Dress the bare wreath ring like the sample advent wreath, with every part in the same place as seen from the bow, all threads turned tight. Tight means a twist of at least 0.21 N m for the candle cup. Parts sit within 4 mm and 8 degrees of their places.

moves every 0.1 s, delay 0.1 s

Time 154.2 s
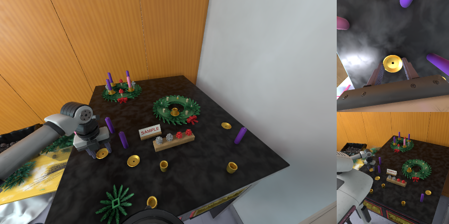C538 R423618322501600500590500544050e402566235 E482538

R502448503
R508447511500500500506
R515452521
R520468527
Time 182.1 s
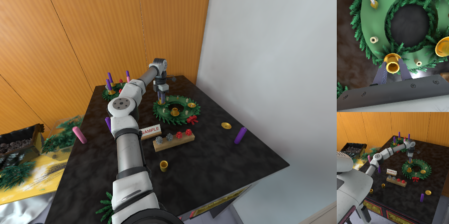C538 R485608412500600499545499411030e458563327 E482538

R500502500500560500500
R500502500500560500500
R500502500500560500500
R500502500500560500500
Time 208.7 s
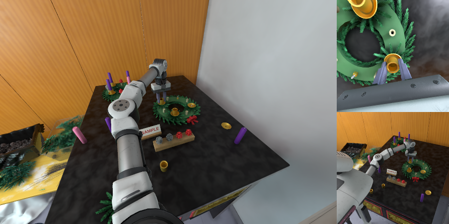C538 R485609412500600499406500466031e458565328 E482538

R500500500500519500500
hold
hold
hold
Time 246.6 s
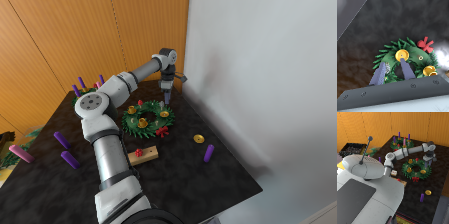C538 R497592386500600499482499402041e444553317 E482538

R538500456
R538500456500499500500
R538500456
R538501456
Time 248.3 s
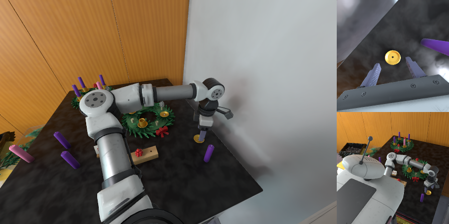C538 R535609342500600499483499401070e447553319 E482538

R499526500
R500523500
R500515499
hold
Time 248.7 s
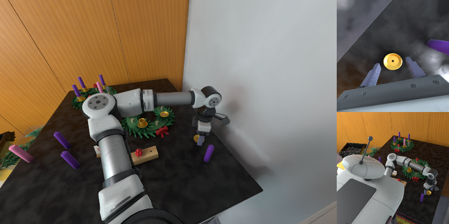C538 R534618342500600499484499401070e447556320 E482538

hold
R500499500500500500477
hold
R500500501
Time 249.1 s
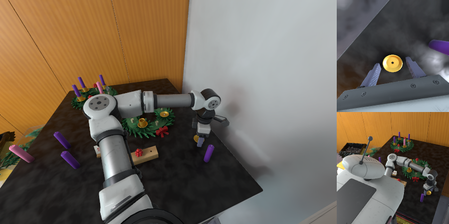C538 R534619342500600499484499401070e447557320 E482538

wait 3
R500500500500500500496
hold
hold
R499487500
R497472501
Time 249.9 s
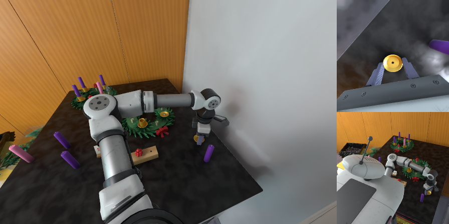C538 R534619342500600499484499401050e447557320 E482538

R487461505500498500500
R475460509500495500500
R461470515500491500500
R451483519500488500500
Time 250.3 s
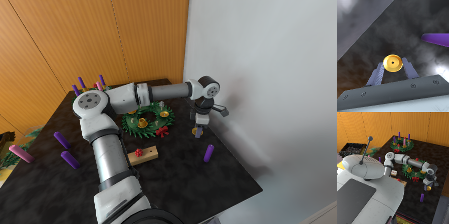C538 R527604345500600499489499401050e441550313 E482538

R447494520500486500500
R446498521500487501500
R446500521500488501500
R446500521500488501500
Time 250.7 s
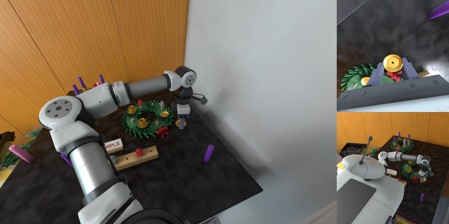C538 R508601352500600499505499400050e432551306 E482538

R447501522500487500500
R448500525500487500500
R451500530500487501500
R455500535500487501500
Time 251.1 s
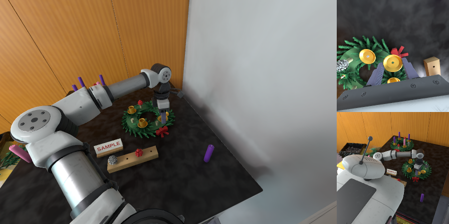C538 R486601362501600499523499403050e424553298 E482538

R463501541500487501500
R471500547500487500500
R483500553500487500500
R493501557501488501500
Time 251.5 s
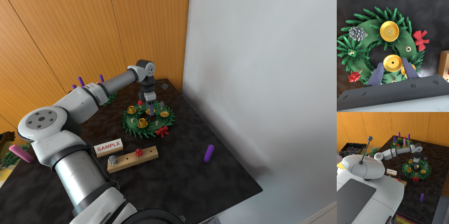C538 R470601378500600498541498409050e426555302 E482538

R501502558501491501500
R504504555501492500500
R504508543501493500500
R504512530501494501500
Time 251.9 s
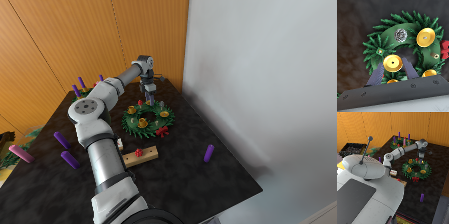C538 R469603403501600497555497417050e446558320 E482538

R503508516
R502503506
hold
hold
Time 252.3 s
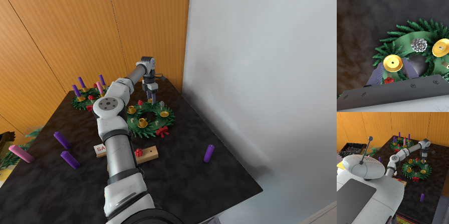C538 R469606409500600498558499419050e450560323 E482538

R502504501
R502508502
R502510502
R501509501501500500500
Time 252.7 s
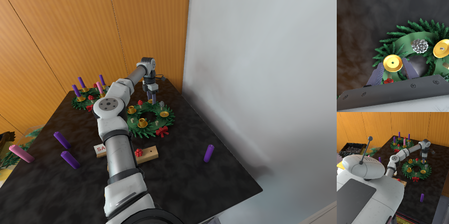C538 R470607409500600498558499419050e450561323 E482538

R500509500
R500509499
R500506500
R500502500
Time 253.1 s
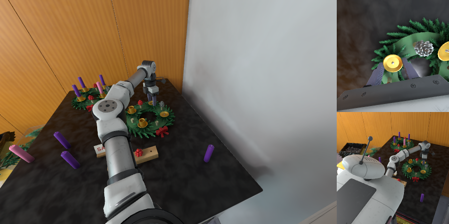C538 R470611409500600499558499419050e449562323 E482538

hold
hold
R500500500500500500510
hold
hold
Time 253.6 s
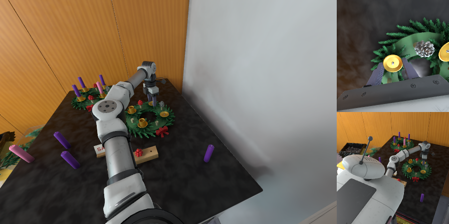C538 R470611409500600499558499419050e449563323 E482538

hold
hold
hold
R500487497
R502474491500500500490
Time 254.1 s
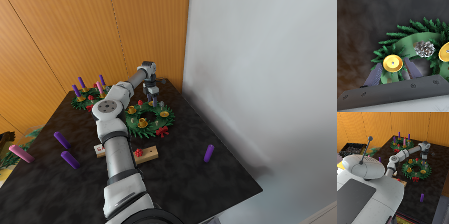C538 R470610409500600499558499419060e449562322 E482538

R506470474
R509476458500501500500
R511484447
R512491444
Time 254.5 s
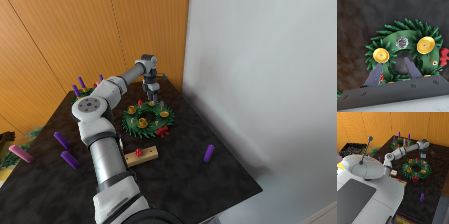C538 R472600397499600500557500418052e441556316 E482538

R513495442499501499500
R513495442
R513495442499501500500
R513496442499501500500
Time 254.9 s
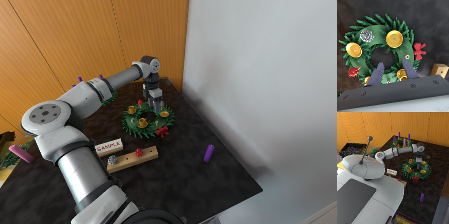C538 R477597374500600500557500418050e428551302 E482538

R513496442499501500500
R513496443
R513497443499501499500
R512499445
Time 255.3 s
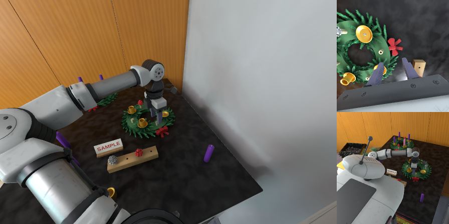C538 R483595347500600500555500417050e418547286 E482538

R510505456499501500500
R507509469499501500500
R504508484
R501503494
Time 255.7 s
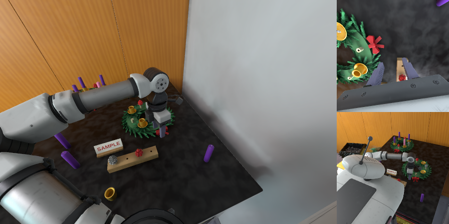C538 R486597334500600500554500416050e415546280 E482538

hold
hold
hold
B497503500
B493508500
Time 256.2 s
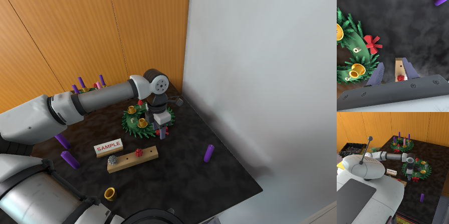C538 R486598333500600499554499416050e415547279 E482538

B487514500
B482520500
B476525500
B472530499
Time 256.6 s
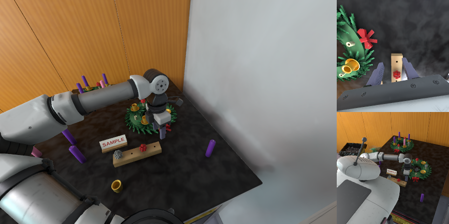C538 R486598333500600499554499416050e416547281 E482538

B468534499
B465537500
B463540500
B461542500
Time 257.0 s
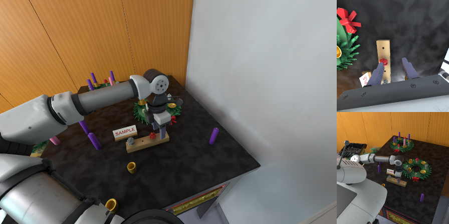C538 R486598333500600499554499416050e415547279 E482538

B459544499
B458545499
B458545499
B459543500
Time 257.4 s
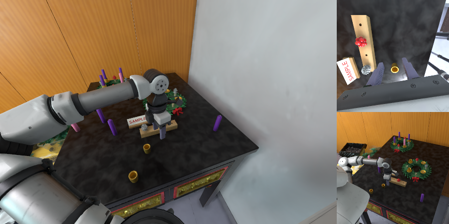C538 R486598333500600499554499416050e415547279 E482538

B461541500
B464539500
B466536500
B470533500
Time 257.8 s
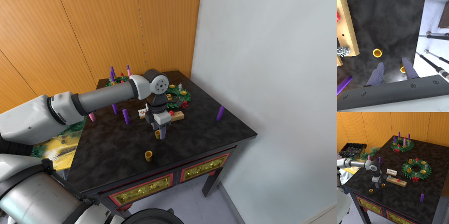C538 R486598333500600499554499416050e416547282 E482538

B474528500
B479523499
B483517499
B488512500
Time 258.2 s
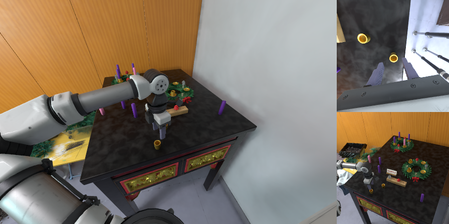C538 R486598333500600499554499416050e416547280 E482538

B494506500
hold
hold
hold
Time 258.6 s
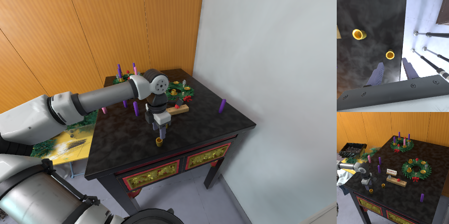C538 R486598333500600499554499416050e415547279 E482538

hold
hold
hold
R500502501
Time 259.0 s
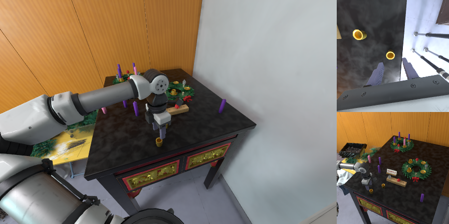C538 R486598333500600499554499416050e415547279 E482538

R499512502
R498524504
R497533505500499499500
R497536505
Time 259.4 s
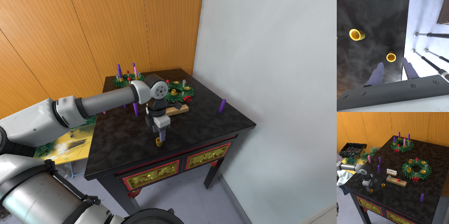C538 R486604334500600499554499416050e414549280 E482538

R499533502
R500527500
R500516500
hold
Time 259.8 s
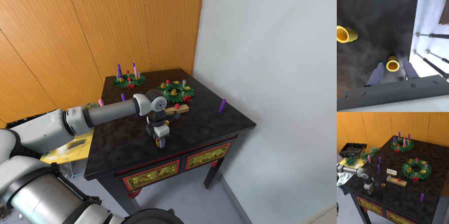C538 R485617335501600499555499417050e413555281 E482538

hold
R500499500500500500476
hold
hold
hold
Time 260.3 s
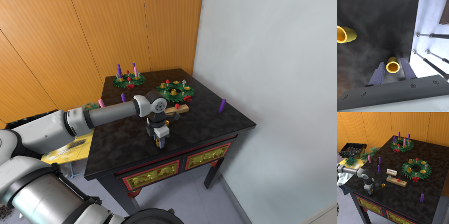C538 R485617335501600499555499417037e412555282 E482538

hold
hold
R500500500500500500496
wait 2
R500490500
R500479500
R500475500
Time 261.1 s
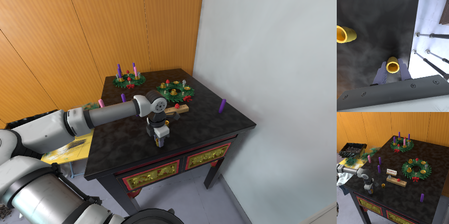C538 R485616335501600499555499417030e413555281 E482538

R500478500
R500486500
hold
hold
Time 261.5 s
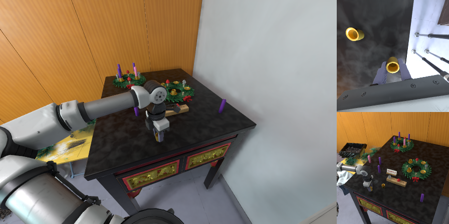C538 R485607335501600499555499417030e413551280 E482538

hold
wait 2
R500500501
hold
hold
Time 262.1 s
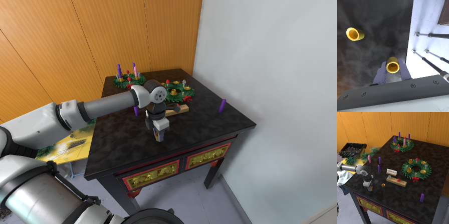C538 R485607335501600499555499417030e414551280 E482538

hold
B501498500
B504494500
B508488500
R501501501 B512482500
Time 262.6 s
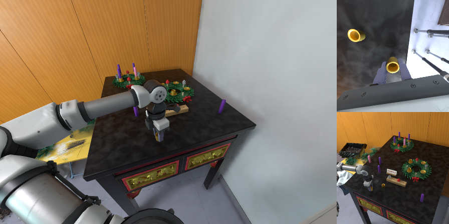C538 R485607336501600499555499417030e413551280 E482538

B515476500
B519471500
B522466499
B524462499
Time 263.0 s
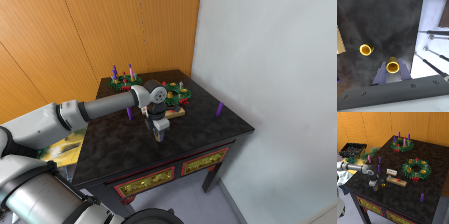C538 R485607336501600499555499417030e412551279 E482538

B526459499
B527457500
B528457500
R500500500 B528457500
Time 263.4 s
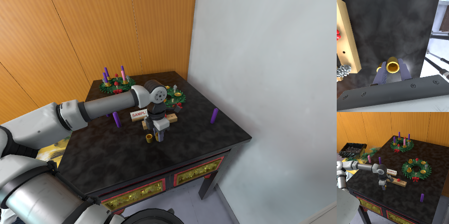C538 R485607335501600499555499417030e414551280 E482538

B527458499
B525459499
B524463500
B522467500
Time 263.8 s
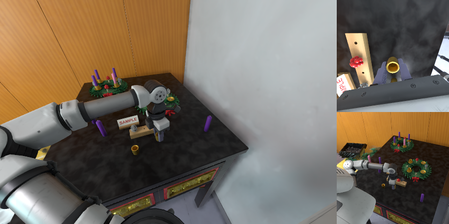C538 R485607335501600499555499417030e412551279 E482538

B519471500
B515476499
B511482500
B507489500
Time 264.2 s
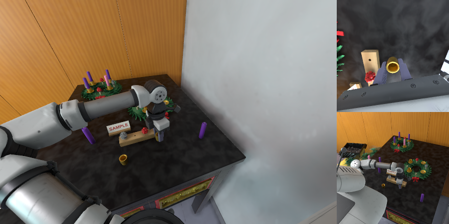C538 R485607335501600499555499417030e412551279 E482538

hold
hold
hold
hold
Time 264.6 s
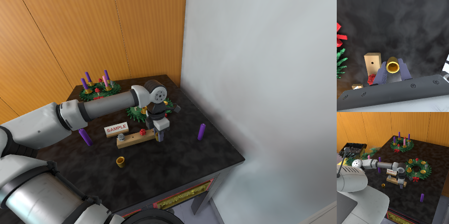C538 R485607335501600499555499417030e414551281 E482538

hold
R500495504500491500500e501501503
R500490509500481500500e502504508
R501489517500471500500e506499511
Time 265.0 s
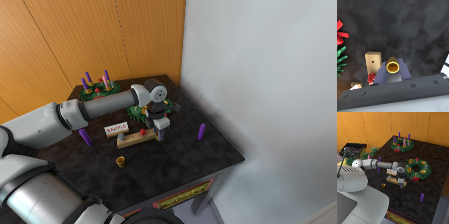C538 R485606336501600499562499421030e414551281 E482538

R502492523500464500500e509494513
R502494529500461500500e511500520
R502495534500461500500e513499522
R501497535500462500500e515494520
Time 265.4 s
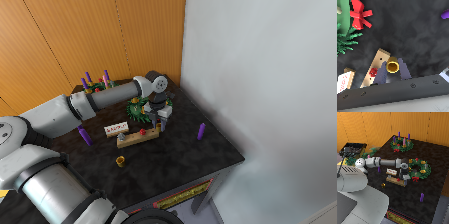C538 R486603348501600498595498468030e418551289 E482538

R501497534501462500500e514498519
R502497531501462500500e512505520
R502498530500461500500e513501518
R501499530500461500500e516493516
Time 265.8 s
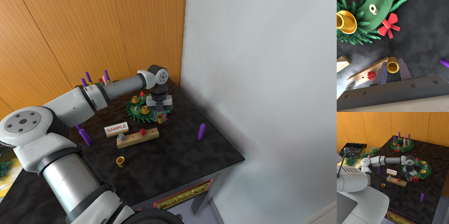C538 R487602360501600499599499515030e423551295 E482538

R502498530500460501500e516494516
R502498530501460500500e514505519
R502498530500460500500e514506518
R501499530500461500500e517501517
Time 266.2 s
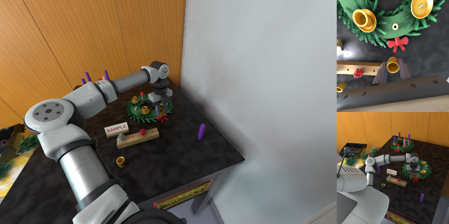C538 R487602373501600499575500566030e429550303 E482538

R501498530500461500500
R502498530501461500500
R502497530500460501500
R501498530500461501500
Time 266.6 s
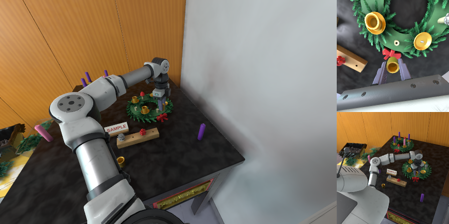C538 R488601387501600499521501598030e439549311 E482538

R501498531500463500500
R502499534501463500500
R502500536500461500500
R502502533500461500500
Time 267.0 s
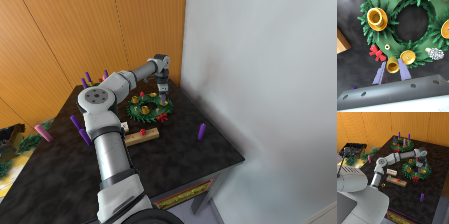C538 R489600399501600499474501597030e447549317 E482538

R502504527500462500500
R501506519501467501500
R500508513501474500500
R500506506500485500500
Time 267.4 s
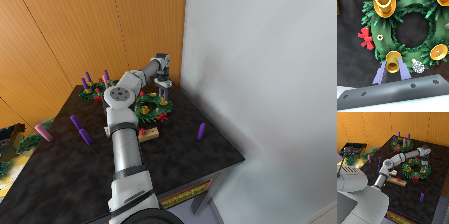C538 R489602409500600499431501572030e459552324 E482538

R500502502
hold
hold
hold
R500500500
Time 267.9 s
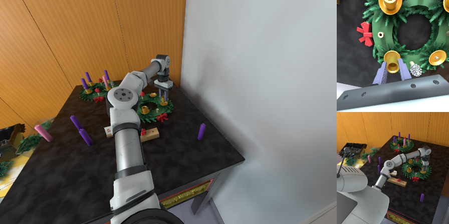C538 R489603410501600499425501566030e460553325 E482538

hold
R499500499
hold
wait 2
R501504499
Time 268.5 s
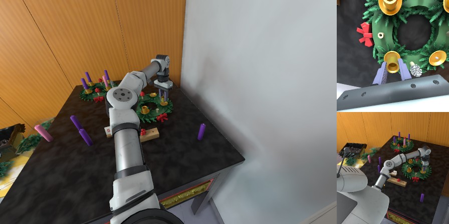C538 R489604410501600499425501566030e460553325 E482538

R502508499500500501500
R502509499
R501508500
R500507500
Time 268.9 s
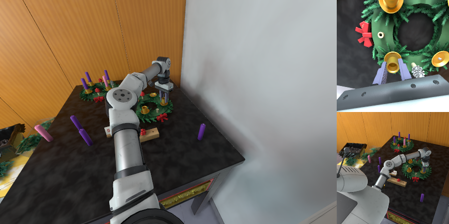C538 R490606409500600499425500566030e460554325 E482538

R500506500
hold
R500502500
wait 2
R500502500500523500500
